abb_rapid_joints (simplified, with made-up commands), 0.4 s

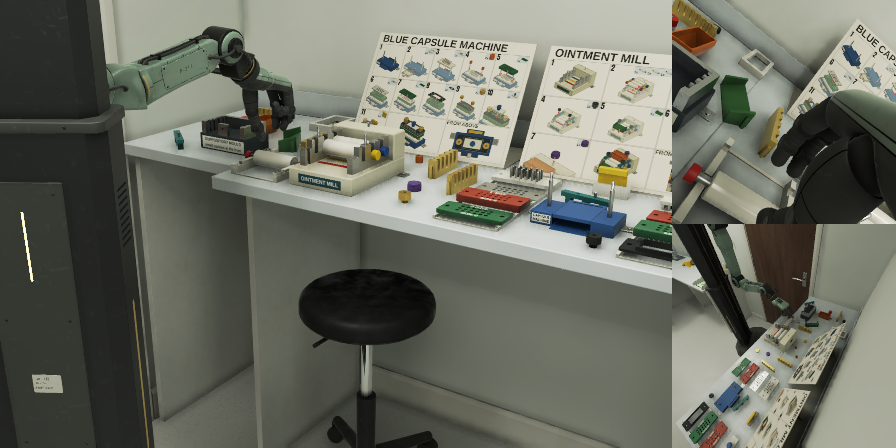R joints 36 -5 107 3 -54 -4, 510 -272 101, 16 -10 -98, 83 -52 19, 43, tips 20 25 149, 31 87 150, 9 87 150, -14 48 80. Torso joints 826. Base. Camera -1262 -510 533, 94 5 -35, 5 -100 -1
MoveAbsJ [35.6,-4.9,106.6,2.9,-53.9,-4.2], v10, fine, tool0;
g_MoveTo 43.3;
Set_thumb [20.0,24.5,148.5];
Set_index [31.1,87.1,149.9];
Set_middle [8.5,86.8,149.5];
Set_ring [-13.6,48.0,79.6];
Set_torso [826.3];
Set_base [0.0,0.0,0.0];

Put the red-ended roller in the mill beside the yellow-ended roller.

MoveAbsJ [35.7,-4.1,103.9,3.6,-53.0,-4.9], v40, fine, tool0;
g_MoveTo 43.1;
Set_thumb [20.0,24.3,148.6];
Set_ring [-13.6,48.0,79.8];
